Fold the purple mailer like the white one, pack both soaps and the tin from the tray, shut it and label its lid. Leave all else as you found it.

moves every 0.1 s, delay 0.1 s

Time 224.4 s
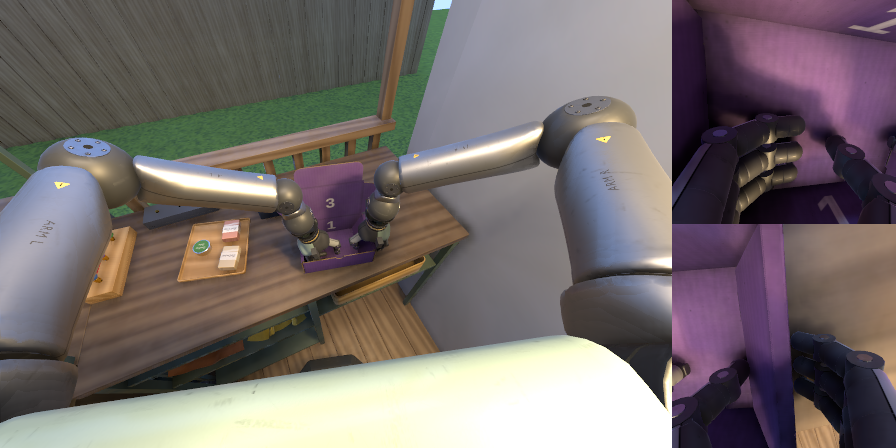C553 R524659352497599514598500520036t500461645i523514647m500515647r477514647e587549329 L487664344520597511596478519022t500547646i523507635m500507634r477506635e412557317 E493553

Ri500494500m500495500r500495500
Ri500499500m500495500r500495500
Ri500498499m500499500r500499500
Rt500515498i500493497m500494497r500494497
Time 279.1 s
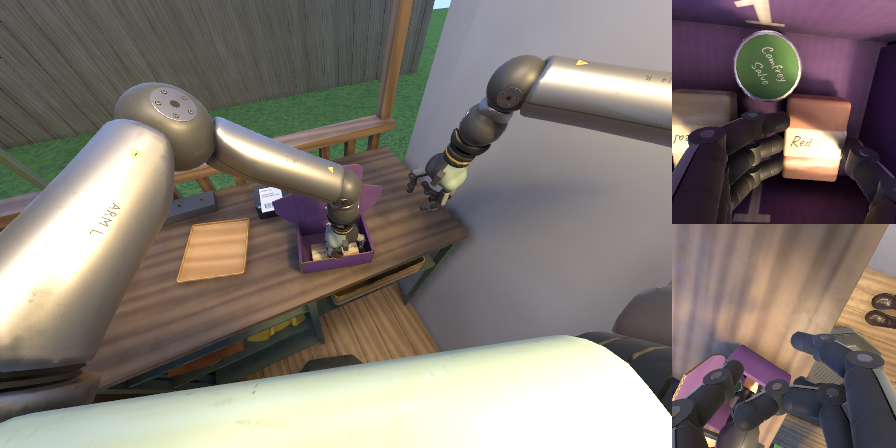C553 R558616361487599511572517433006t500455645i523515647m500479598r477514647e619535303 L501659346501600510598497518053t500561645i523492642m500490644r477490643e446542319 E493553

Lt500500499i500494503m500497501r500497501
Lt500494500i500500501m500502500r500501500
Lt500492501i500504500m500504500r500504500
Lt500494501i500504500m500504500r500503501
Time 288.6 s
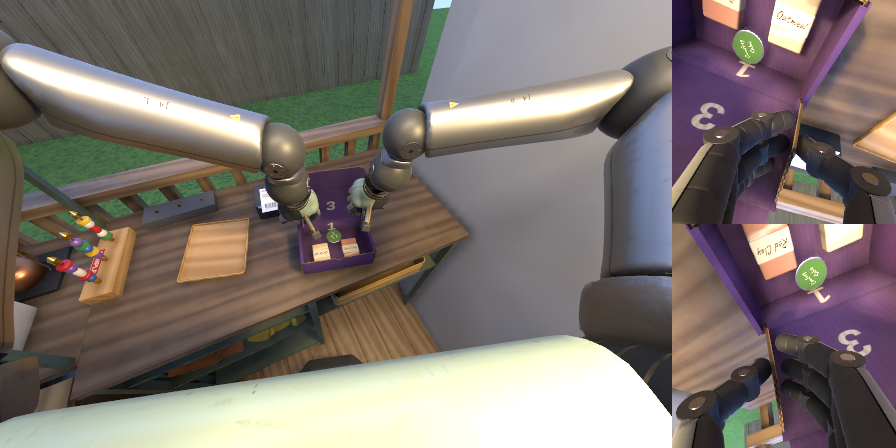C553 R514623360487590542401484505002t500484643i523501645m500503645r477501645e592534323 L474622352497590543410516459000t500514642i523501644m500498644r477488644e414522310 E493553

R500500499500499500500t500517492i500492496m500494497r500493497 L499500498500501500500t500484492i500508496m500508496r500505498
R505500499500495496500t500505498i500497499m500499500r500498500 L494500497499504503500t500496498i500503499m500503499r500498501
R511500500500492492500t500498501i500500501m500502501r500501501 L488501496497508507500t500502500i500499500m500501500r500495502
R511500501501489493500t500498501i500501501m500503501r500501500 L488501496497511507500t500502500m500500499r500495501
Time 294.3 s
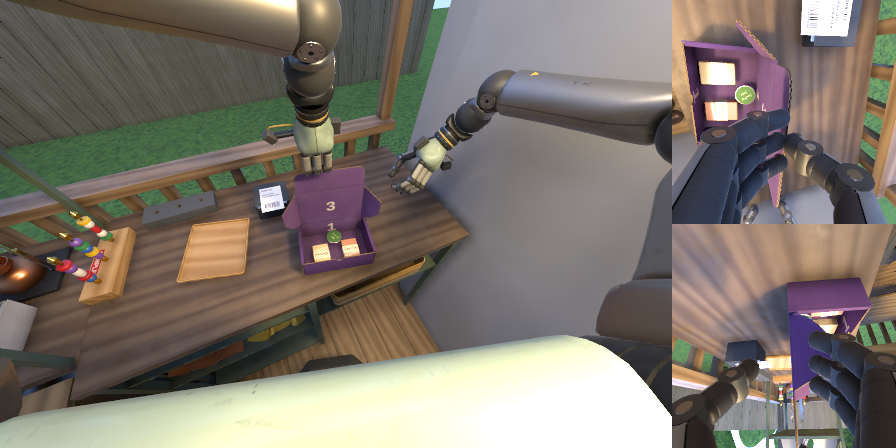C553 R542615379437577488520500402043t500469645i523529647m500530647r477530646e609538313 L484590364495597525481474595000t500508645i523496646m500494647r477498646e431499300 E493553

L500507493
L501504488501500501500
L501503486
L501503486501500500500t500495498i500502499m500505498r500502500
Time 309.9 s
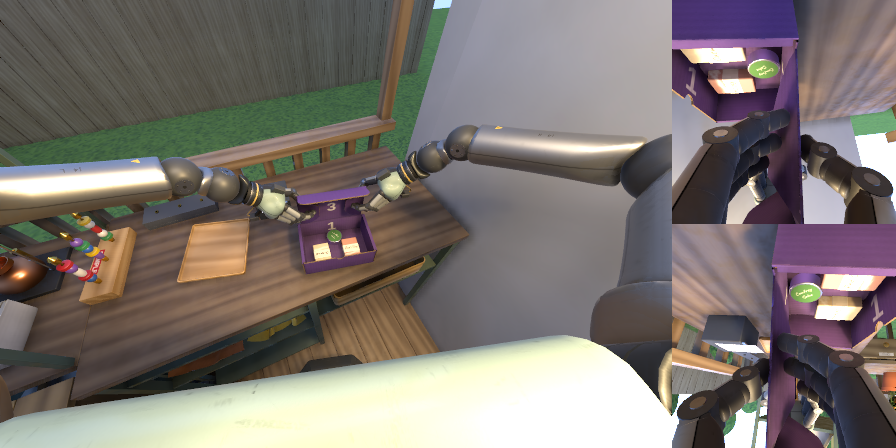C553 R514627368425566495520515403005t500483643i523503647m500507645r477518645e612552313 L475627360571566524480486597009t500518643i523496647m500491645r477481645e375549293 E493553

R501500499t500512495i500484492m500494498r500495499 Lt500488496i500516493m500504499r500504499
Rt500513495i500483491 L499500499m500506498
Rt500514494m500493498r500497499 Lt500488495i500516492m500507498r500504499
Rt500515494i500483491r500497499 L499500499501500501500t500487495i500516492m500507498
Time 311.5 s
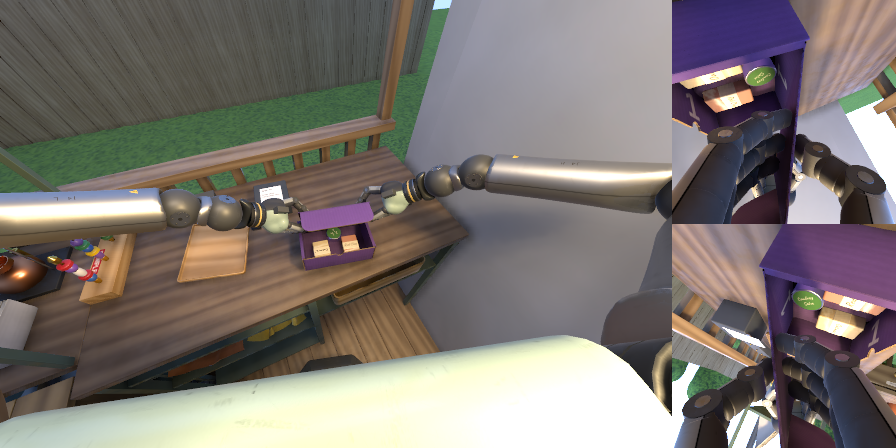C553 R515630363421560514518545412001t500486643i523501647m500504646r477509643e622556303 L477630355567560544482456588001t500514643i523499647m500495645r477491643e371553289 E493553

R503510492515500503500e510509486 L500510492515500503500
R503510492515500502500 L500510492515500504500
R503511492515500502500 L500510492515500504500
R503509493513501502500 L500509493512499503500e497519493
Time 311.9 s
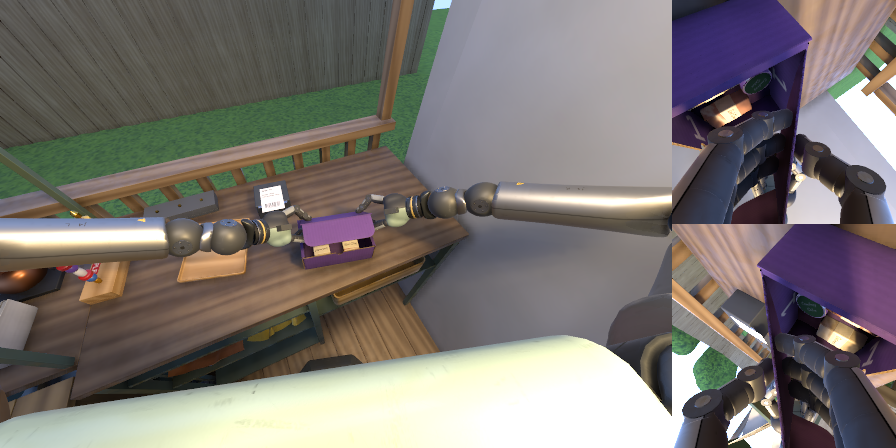C553 R515633360419552526516563424001t500486643i523501647m500505646r477509643e626560298 L477633352565552556485437576001t500514643i523499647m500495645r477490643e369559286 E493553

L499505496507499501500
R502502499
R502502500501500500500
Rm500486493r500494497
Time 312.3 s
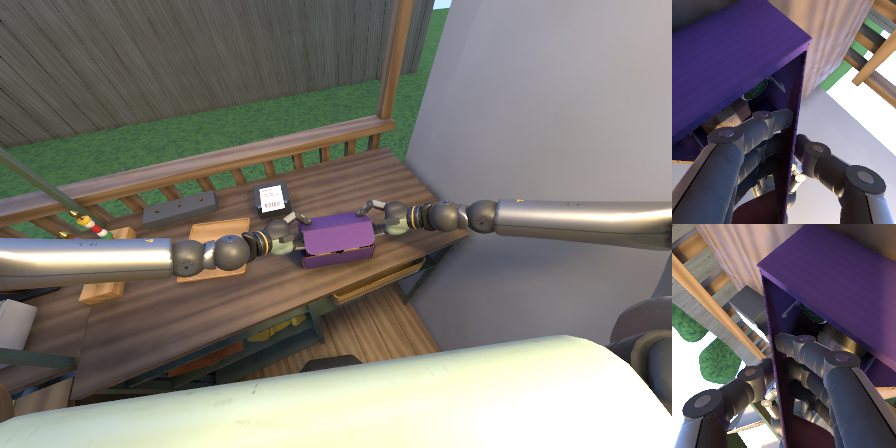C553 R515635358418547532514571431001t500486643i523500647m500505646r477509643e627563295 L478635351563547562486429568001t500514643i523499647m500495645r477490643e368566284 E493553

Lm500516492r500506498
hold
R501500500499500499500t500514494i500486493m500491497r500496499 L499500500499500500500t500486494i500513493m500510495r500504498
R501499501497500499500t500502499i500498499m500498499r500499500 L498498501496500500500t500498499i500502499m500502499r500501499
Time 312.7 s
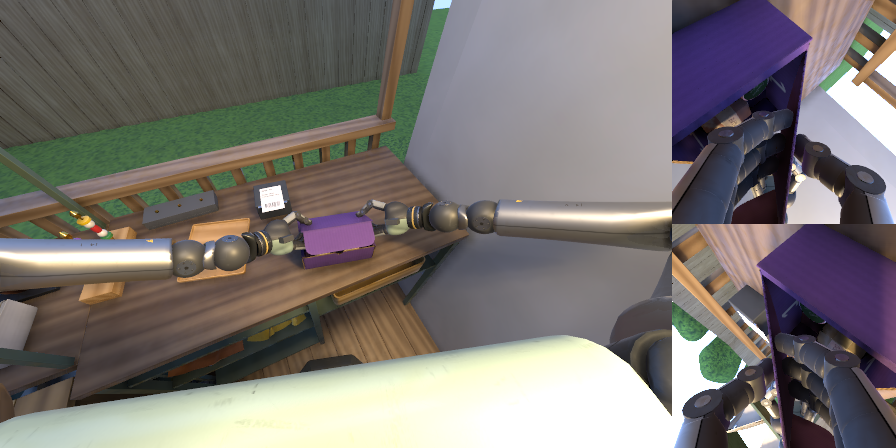C553 R516635358417547532514571431001t500486643i523500647m500505646r477509643e627563295 L478635350564547561486429569001t500514643i523500647m500495645r477490644e368566284 E493553

R501497503495500499500t500499500i500501500m500501500r500501500 L498496502494500499500t500501500i500499500m500499500r500499500
R500496503493501498500 L498496503494500499500
R500497503493501498500t500500499i500501500m500501500r500502500 L499497503493500498500i500499500m500499500r500499500
R499497503493500499500m500501500 L499496503493500498500t500500499m500499500r500498500
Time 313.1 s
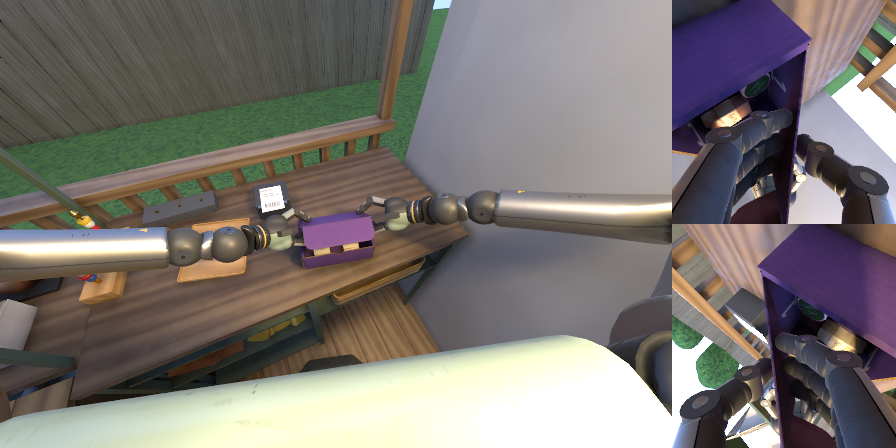C553 R516634359419551528515565425005t500483644i523502647m500506647r477511644e627561297 L477634352564551557485435574006t500517644i523498647m500493646r477489644e368562285 E493553

R499496503493500499500t500498499i500504499m500504499r500504500 L499497503493500499500t500503499i500496499m500496499r500496500
R499496503493500498500t500492500i500510499m500512499r500511501 L499497503493500499500t500509500i500490499m500487500r500489501
R499496503493500498500t500486500i500515499m500519499r500518502 L499496502493500499500t500514501i500484500m500480500r500482502
R499496503493500499500t500482500i500517500m500518500r500523502 L498496502493500498500t500518501i500483500m500482501r500478502
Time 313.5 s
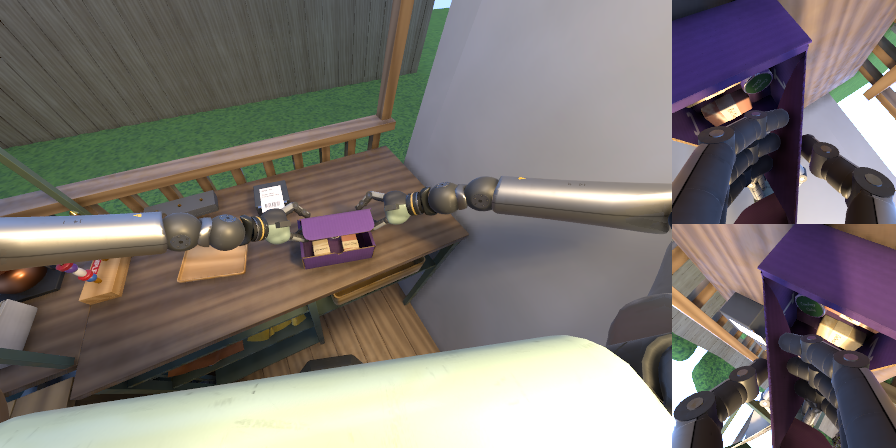C553 R516632361420555522516556419017t500478644i523507646m500513646r477518644e625559298 L477632353565555552484444581018t500522644i523492646m500486645r477482644e368559285 E493553

R500497503493500499500t500481500i500519501m500513501r500522501 L497497503493500498500t500518500i500481500m500488501r500478501
R501497504494499499500t500491501i500514501r500518501 L496497504493500499500t500515499r500483500
R501497505494499498500t500499501r500504501 L496496504493500499500t500503500i500491500r500497500
R502497506493500498500t500505500i500504500m500502500r500494500 L496497503493499498500t500496500r500506500
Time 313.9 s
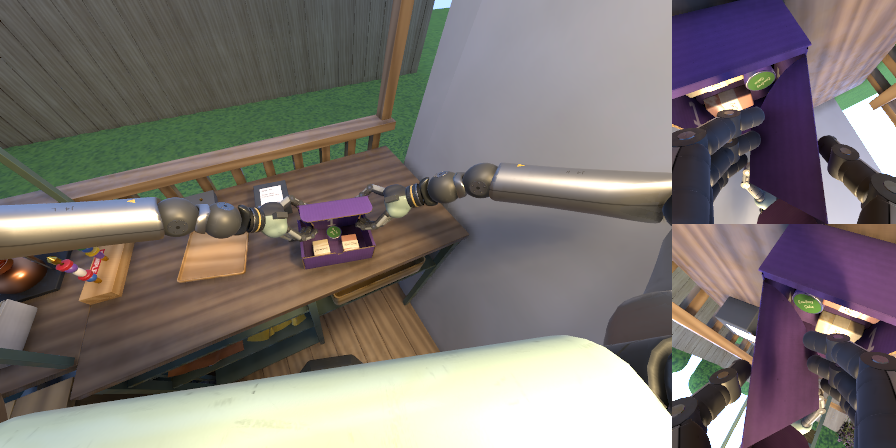C553 R516631363421559516518547414049t500461645i523527647m500529647r477542646e624557301 L475630355566559545483453587052t500541644i523473646m500471647r477458646e369555286 E493553

R505497505494500499500t500506500m500501500r500490500 L493498501495499499500t500492501m500499500r500510501
R511499501497500499500t500505500r500491500 L487500496497500500500r500509500
R518501499500501498500t500501500i500499500m500499500r500498500 L483501493499500501500t500500501r500500501e491492488
R521502499501501497500t500514497i500492498m500493499r500493499 L481502491500499502500t500488498i500506499m500507499r500507499e493492488
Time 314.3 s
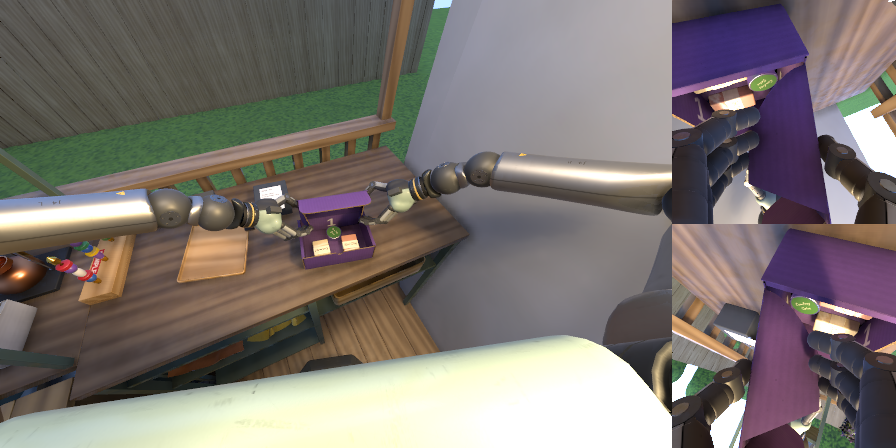C553 R520630364422561512519541411047t500464645i523529647m500530647r477538647e623556302 L471630354567562542481460590049t500537645i523471646m500470647r477463647e368554284 E493553

R520500501501502496500t500526493i500486497m500487497r500485498e505491492 L481500493500498504500t500475493i500512497m500513497r500515497
R519497504501503495500t500530490i500484496m500485496r500483497e505488494 L480498496499497506500t500468489i500516496m500517496r500518496
R519493506502504493500t500495502i500507501m500505501r500496500e504489493 L480493497498497507500t500503501i500495501m500495501r500503500
R523490504502504490500r500501501e505489491 L477490494497496509500r500497502
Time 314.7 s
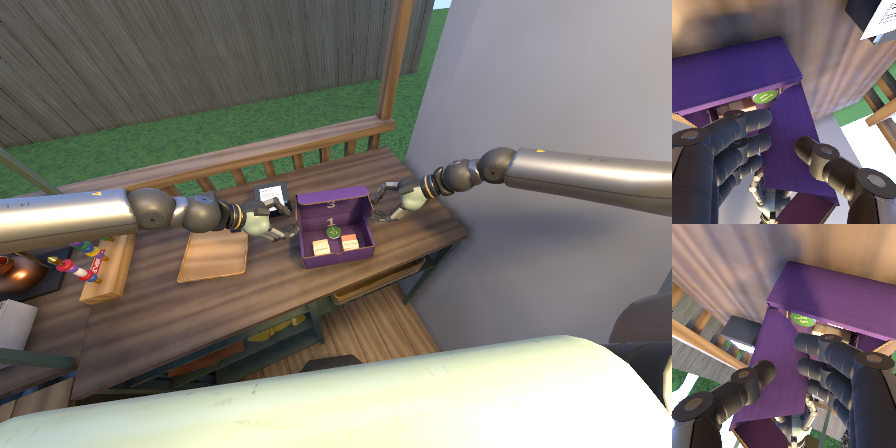C553 R529629366427566516518541411012t500487639i523516644m500517644r477526645e625553299 L463629352561567543481459589014t500515639i523482643m500483644r477476644e364550280 E493553

R520487501502503491500r500504502 L480487493498496509500
R511492499501502495500t500490502 L489492495
Rr500501500 L497499498
Rm500501500
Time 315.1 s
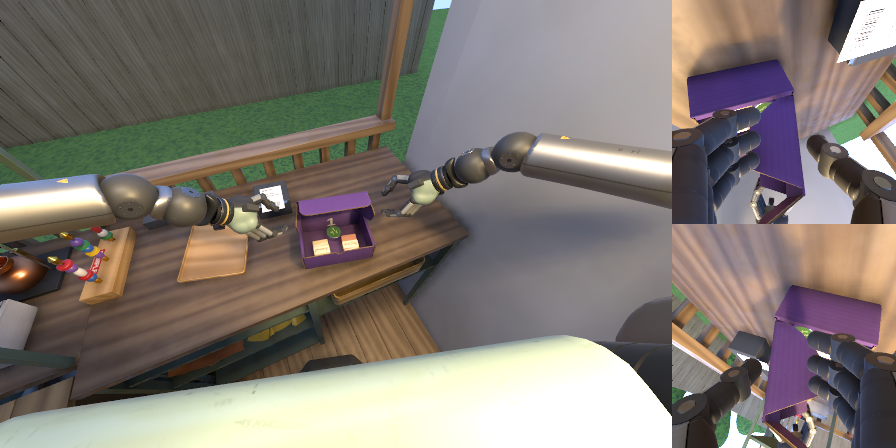C553 R536625367435573520519541411040t500471645i523529646m500528647r477529647e628550295 L456625351553573544482459589041t500530645i523471646m500471647r477471647e362544276 E493553

hold
hold
hold
L500500497
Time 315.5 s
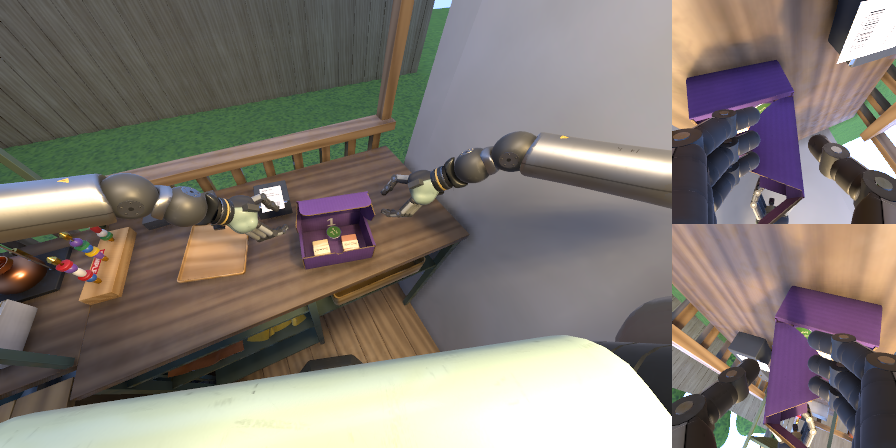C553 R536625367435573520519541411042t500469645i523529646m500529647r477529646e628550295 L456625351553573544482459590042t500531645i523471646m500471647r477471647e363544276 E493553

hold
L500501499
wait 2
R490500504497494497500 L507500507497505502500
R480499509495489495500 L514498515493511503500
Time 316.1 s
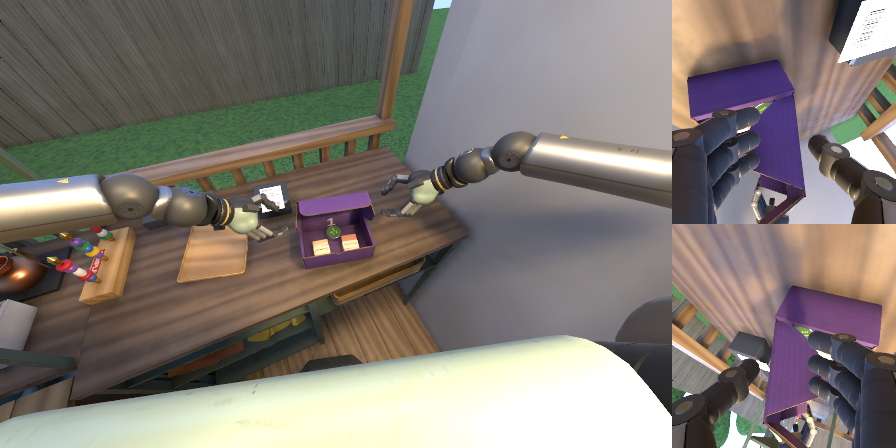C553 R536625367435573520519541411042t500469645i523529646m500529647r477529646e628550295 L456625350553573544482459590042t500531645i523471646m500471647r477471647e363544276 E493553

R476499511495488494500 L517498518493513504500
R478500507496488494500 L517499515494512504500
R480499500498489495500 L518499508496511504500
R481499495500490496500 L518498503499510503500
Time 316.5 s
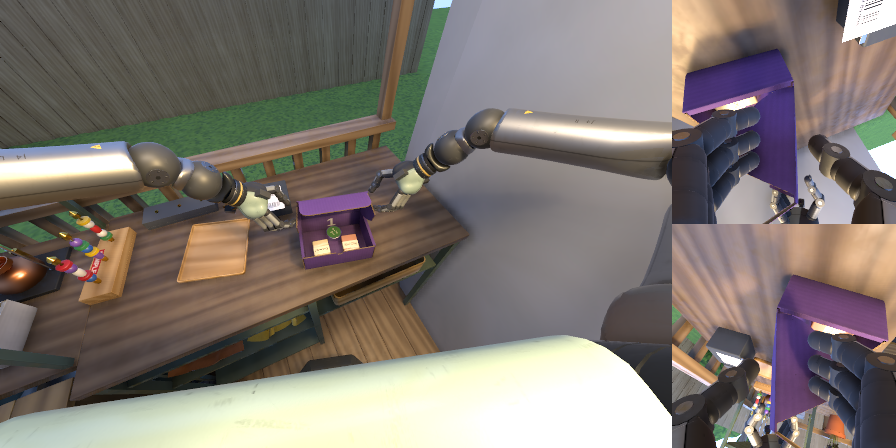C553 R527625370439579503537533413042t500469645i523529646m500529647r477529646e616545308 L463625356555579527500468595042t500531645i523471646m500471647r477471647e372540288 E493553

R484499494501491497500 L516499499501509503500
R487501493502493498500 L513501498501507503500
R492504491504496499500 L509504495502504502500
R498506489505499500500 L506506491505501501500
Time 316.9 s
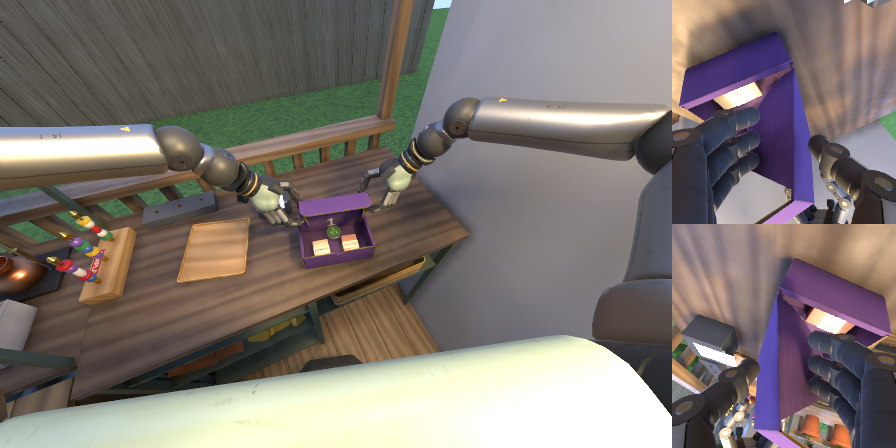C553 R520625369443582496550531419042t500469645i523529646m500529647r477529646e609543315 L470624358554582519514469594042t500531645i523471646m500471647r477471647e379537295 E493553

R502506487509500502500 L504508487509500502500r500500499
R502508485513500503500e519503483 L503508486513500503500
R503509486515500503500 L503509486515500503500
R503509488514500503500 L502510488515500503500
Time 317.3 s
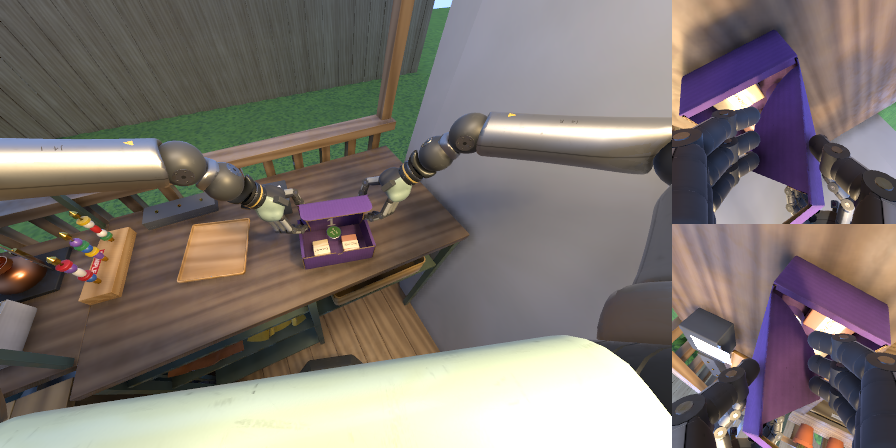C553 R520628364441581506550543425042t500469645i523529646m500529647r477529646e615544309 L472627353552581529517458589043t500531645i523471646m500471647r477471646e377539293 E493553

R501507493509500502500 L501507492509500502500r500500501
R500503497 L500503497
hold
Lt500499500
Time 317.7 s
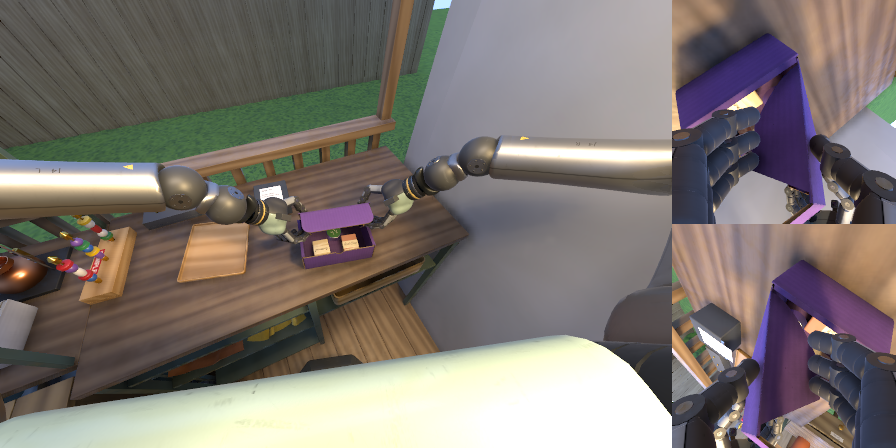C553 R520630361439577517549554432042t500469645i523529646m500529647r477529646e620547305 L472629351549577540518446582043t500532645i523471646m500471647r477470647e375541292 E493553

hold
hold
L490498499500497497500t500503500i500496500m500496500r500497500
L479496499499493495500t500508500i500493500m500492500r500493500e483499480
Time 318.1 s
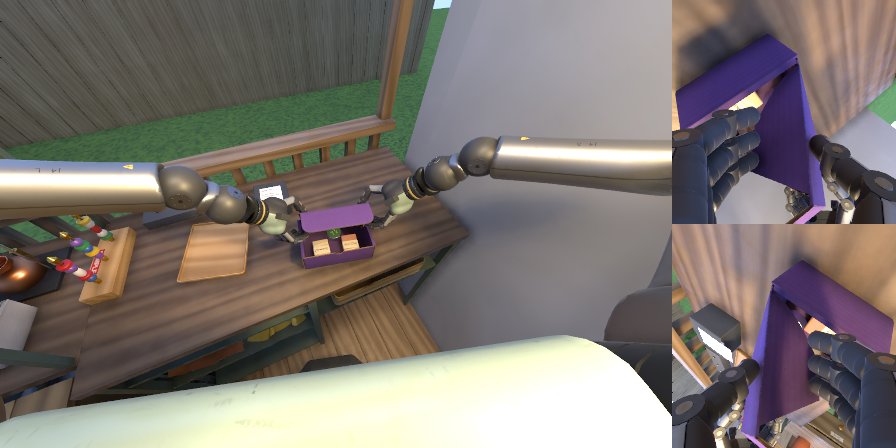C553 R520630361439577517549554432042t500469645i523529646m500529647r477529646e620547304 L472629351550577540517446583043t500532645i523470646m500471647r477470647e375541292 E493553

L473496495499490493500t500511500i500490500m500489500r500490499e477502472
L472496490500488492500t500512500i500489500m500488500r500488500e475506467
L475494489499487492500t500512500i500488500m500488500r500488500e478504468
L480489491496488494500t500512500i500488500m500488500r500488500
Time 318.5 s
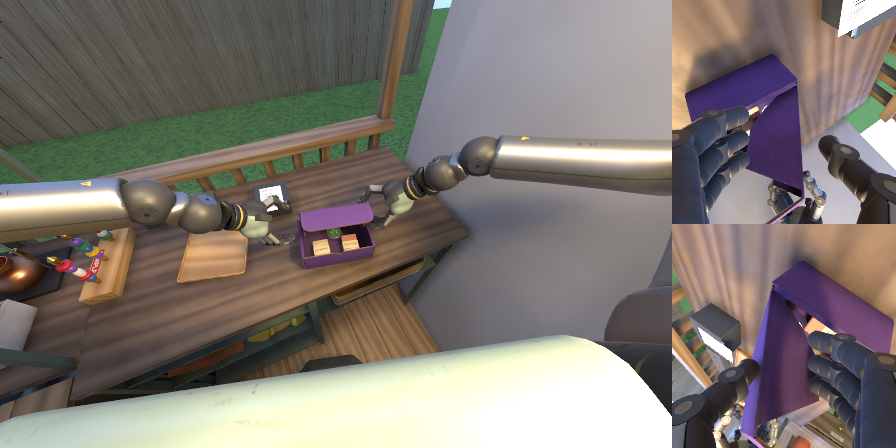C553 R520630361439577517549554432042t500469645i523529646m500529647r477529646e620547304 L461627348550572547498447585065t500542645i523460646m500459647r477459647e366544281 E493553

L488482496491490497500t500513500i500488500m500488500r500488500
L495475502486492500500t500513500i500488500m500488500r500488500
L498472504484493502500t500513500i500488500m500488500r500488500
L498471504484494502500t500513500i500488500m500489500r500488500
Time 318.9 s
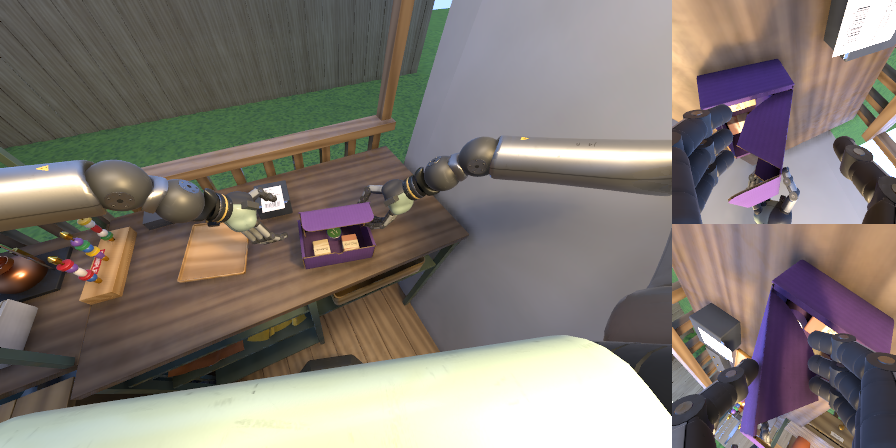C553 R520630361439577517549554432042t500469645i523529646m500529647r477529646e620547305 L456618348546578543484460590093t500556645i523445647m500445647r477445647e363540276 E493553

Rt500501500 L498471503484494502500t500511500i500488500m500489500r500489500e517467511
L499473503484494502500t500511500i500490500m500489500r500489500
L507480505484496504500t500508501i500492501m500491500r500491500
L518488507485498507500i500494500m500494500r500494500
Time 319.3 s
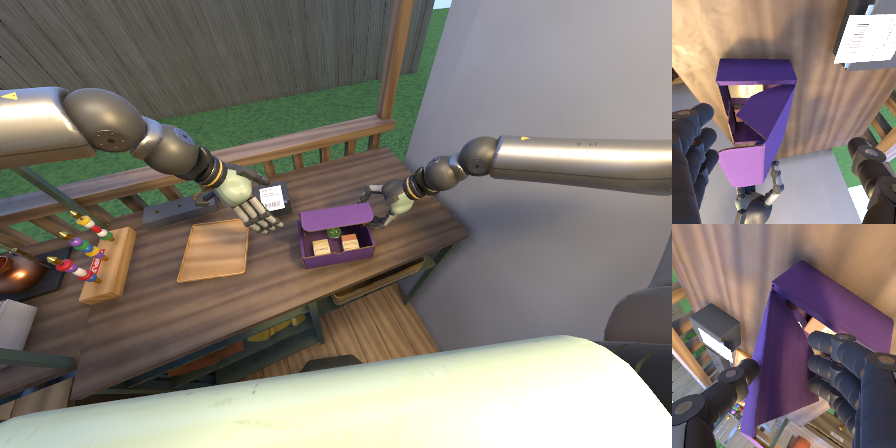C553 R520630361439577517549554432042t500469645i523529646m500529647r477529646e620547305 L455606350540588526476482595121t500569645i523431647m500430647r477430647e370527280 E493553

L530498508486500509500t500505500
L538504509487502511500t500504499r500499500
L540508509487503512500
L540508509488503511500e574487535
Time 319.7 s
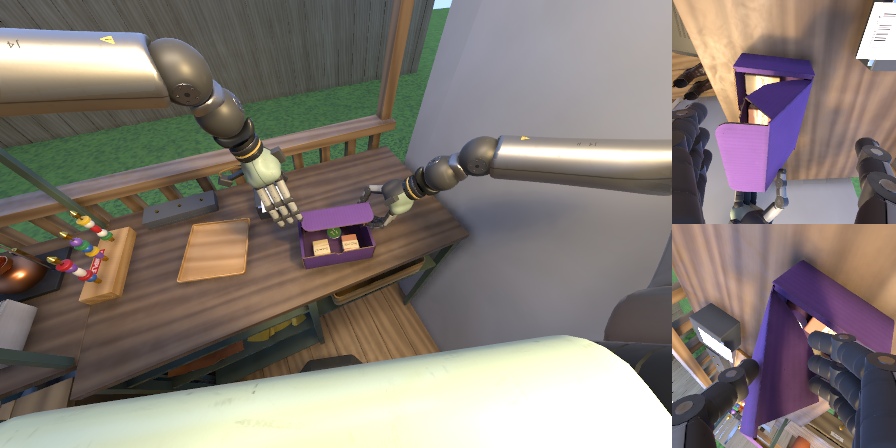C553 R520630361439577517549554432042t500469645i523529646m500529647r477529646e620547304 L468605353527596506478500598126t500575646i523427647m500426647r477426647e390519297 E493553

L543508508490503511500
L545508508493502511500
L547509508496501511500
L543509508498500510500
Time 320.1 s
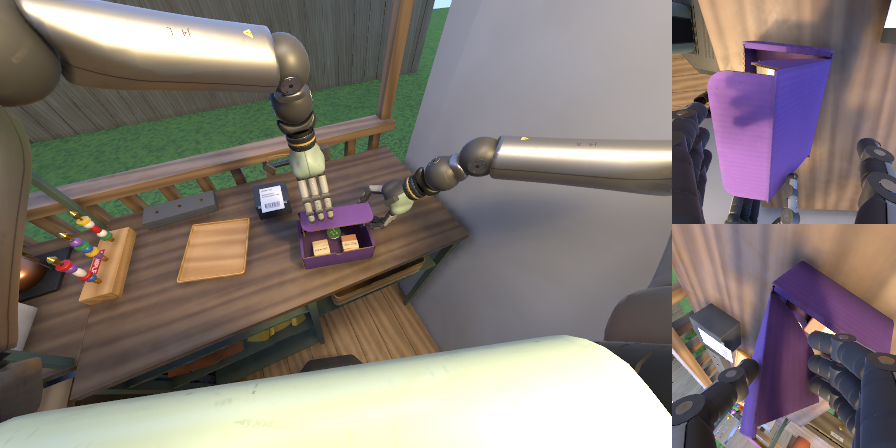C553 R520630361439577517549554432042t500469645i523529646m500529647r477529646e620547304 L486609357510599491480510597126t500576645i523427647m500426647r477426647e423516310 E493553

L527506504499500507500
L508502501
hold
hold
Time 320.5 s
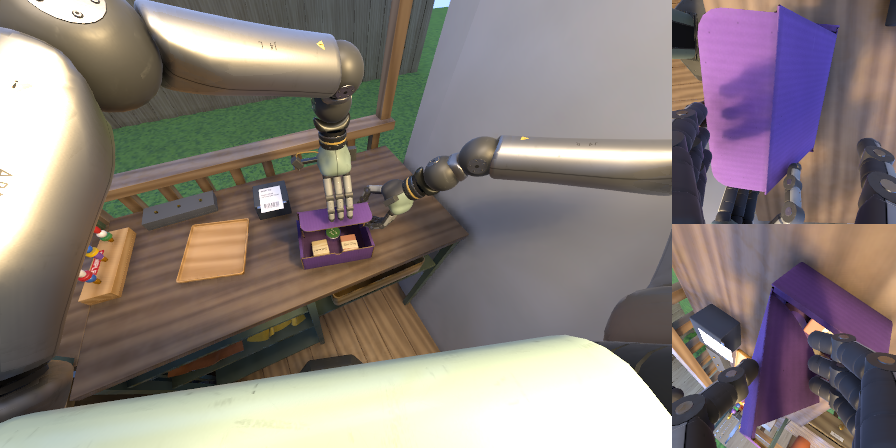C553 R520630361439577517549554432042t500469645i523529646m500529647r477529646e619547304 L496610359501599490479510597126t500576645i523427647m500426647r477426647e444519312 E493553

L499501498
hold
hold
hold
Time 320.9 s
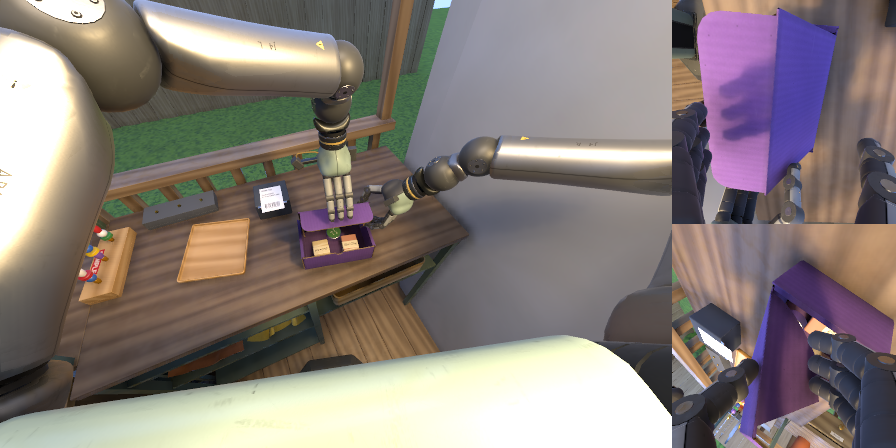C553 R520630361439577517549554432042t500469645i523529646m500529647r477529646e620547304 L496611359502599490480510597126t500576645i523427647m500426647r477426647e444519312 E493553

hold
L499501498t500499499
hold
Lt500481506
Lt500472508
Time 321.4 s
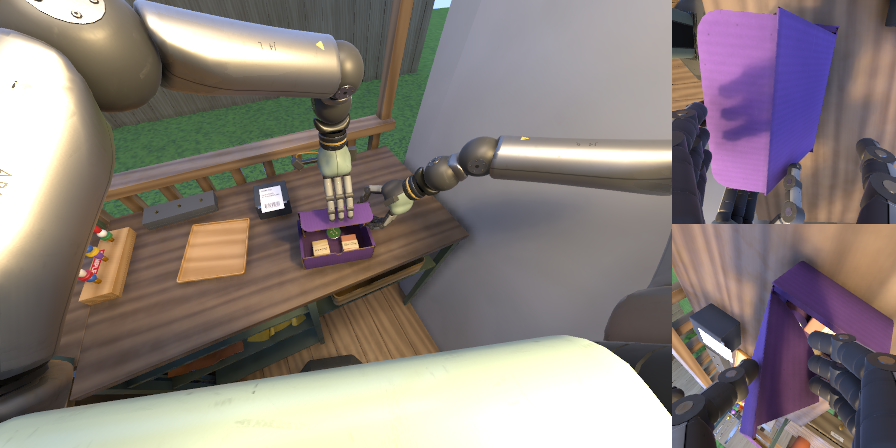C553 R520630361439577517549554432042t500469645i523529646m500529647r477529646e620547304 L496611359502599490480510597126t500574645i523427647m500426647r477426647e444519312 E493553

Lt500471507
Lt500471505
Lt500471502
Lt500475500
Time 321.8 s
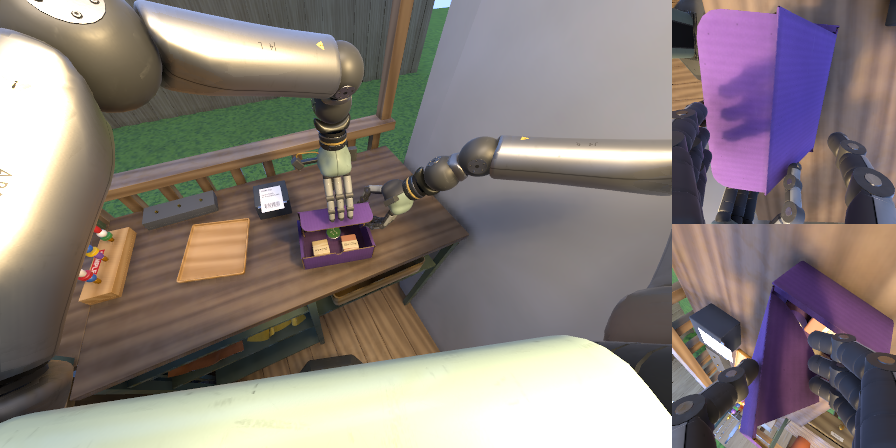C553 R520630361439577517549554432042t500469645i523529646m500529647r477529646e620547304 L496611359502599490480510597103t500547652i523427647m500426647r477426647e444519312 E493553

hold
Lt500489498
Rt500502500 Lt500492498
Lt500493498
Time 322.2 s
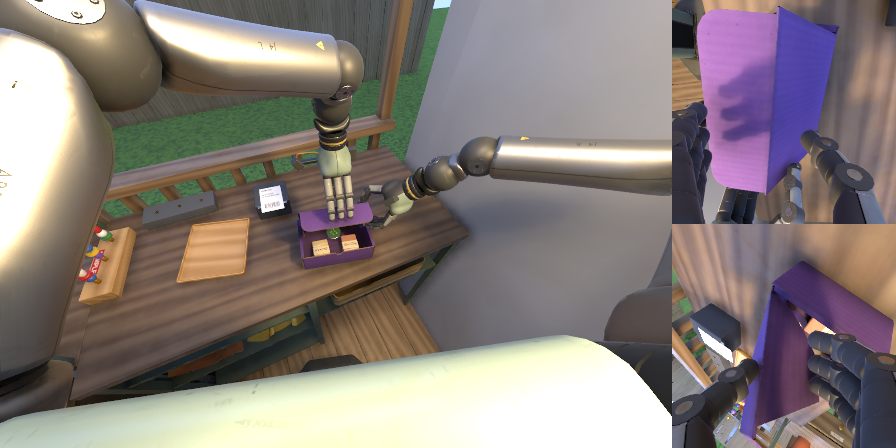C553 R520630361439577517549554432042t500469645i523529646m500529647r477529646e620547304 L496611359502599490480510597080t500524653i523427647m500426647r477426647e444519312 E493553

Lt500493497
Lt500494497
Rt500501500 L497500499t500494497
Lt500494497
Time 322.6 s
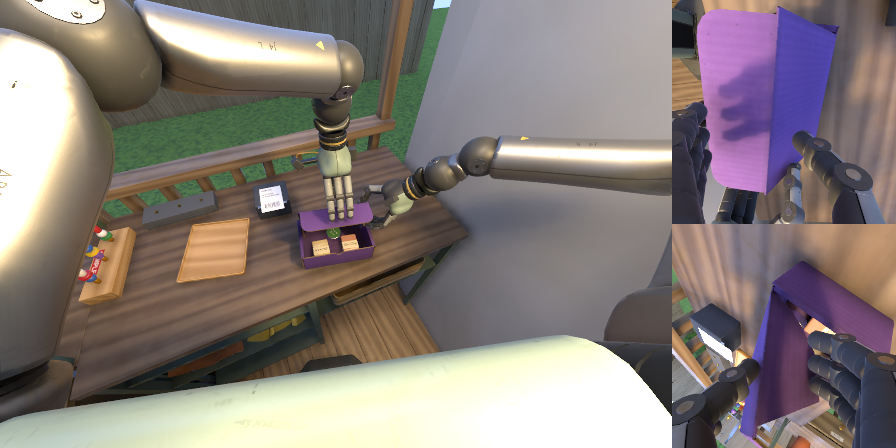C553 R520630361439577517549554432042t500469645i523529646m500529647r477530646e620547304 L496611359502599490480510597072t500516650i523427647m500426647r477426647e444519312 E493553

Lt500494496
Lt500494496
Lt500495496
hold
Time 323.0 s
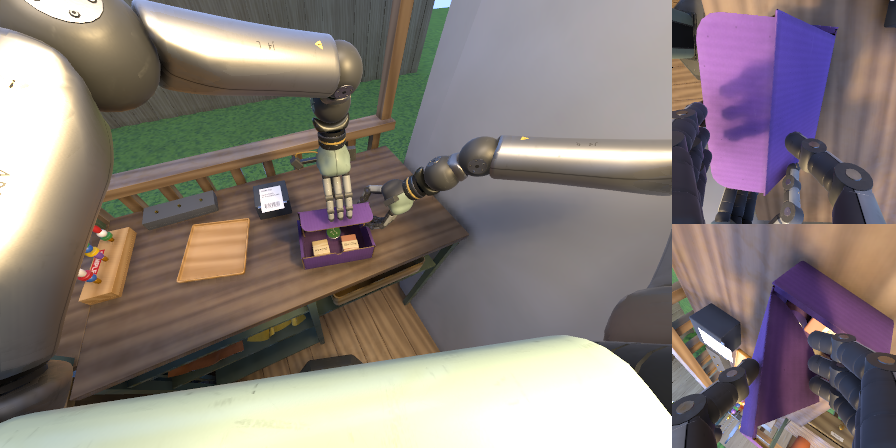C553 R520630361439577517549554432042t500469645i523529646m500529647r477530646e620547304 L496611359502599490480510597065t500509646i523427647m500426647r477426647e444519312 E493553

L498505498
L498512499500500499500
L498515499
L499514497503500501500
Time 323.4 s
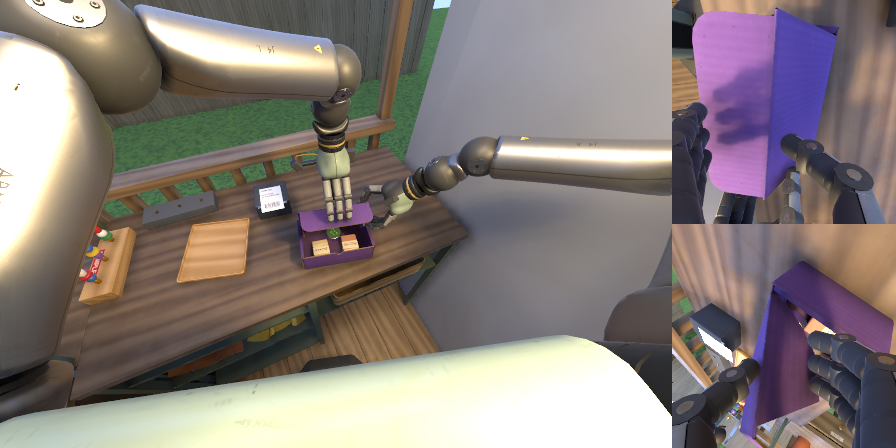C553 R520630361439577517549554432042t500469645i523529646m500529647r477530646e620547305 L496613359502599490480510597062t500506643i523427647m500426647r477426647e443520313 E493553

R505500500501502500500t500501500 L500513494505500501500
R515498502502505499500t500500499 L501512492506500501500i500499500
R522496503502508498500t500499500 L500509493506500501500m500500499
R526496502502510498500 L500504496
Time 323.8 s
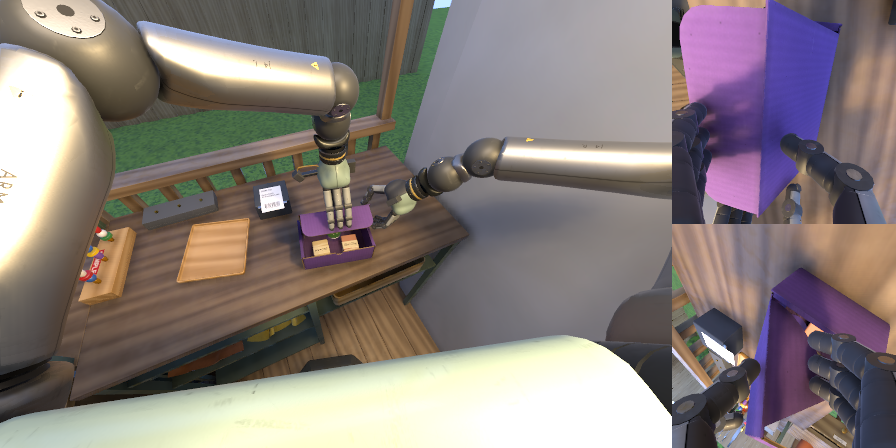C553 R523629361440577520547555431041t500470645i523529646m500529647r477530646e622548302 L496618358501600496480504598063t500506643i523426647m500426647r477426647e441522314 E493553

R523497508500511498500 Lm500500499
R514500519495511498500 Lr500500499
R504502529490511498500 Li500501500
R499504534487511499500 Lm500500501r500500499
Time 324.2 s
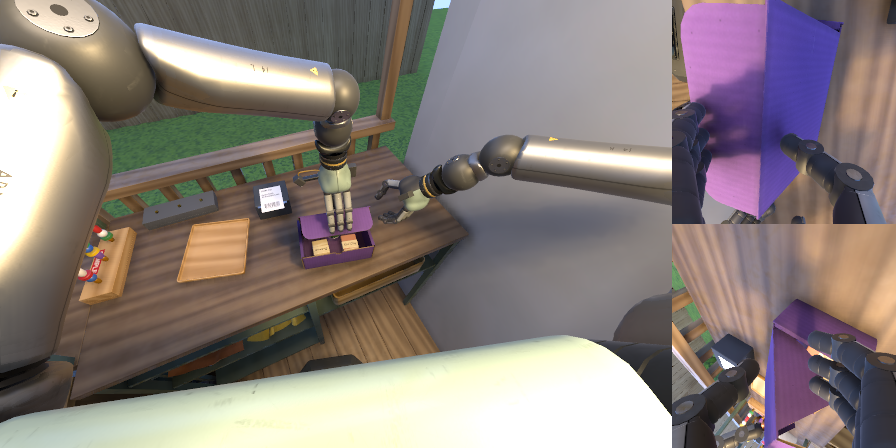C553 R533628367446579528537552423042t500469645i523529646m500529647r477530646e624548299 L496619358501600498480502598062t500506643i523425647m500426646r477426647e440522314 E493553

R497504536486510499500e468489533 L498501499r500501500
R498505534486510499500 Li500502501
R493506533486508498500 Li500503501
R485509530485506497500 Lm500502501r500500501
